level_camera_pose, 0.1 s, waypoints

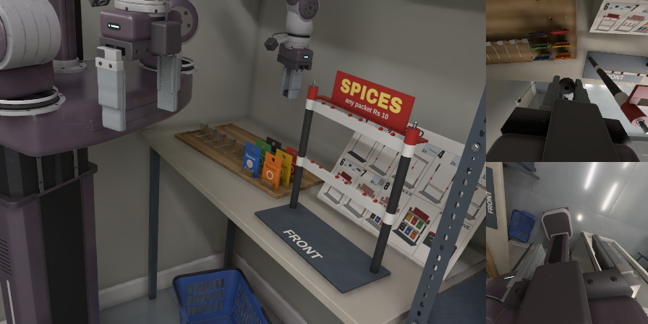R -112 182 542, 1 100 0, -47 0 -88, 94. L 156 297 1147, 0 100 3, 44 2 -90, 29. Base. Camera 601, 4 41 91, 99 -10 0
R472546385501600500453500412094 L539574537500600503544502410029 B500500500

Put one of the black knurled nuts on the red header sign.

R472546385500600500453500412094 L538561523498600501547501412001
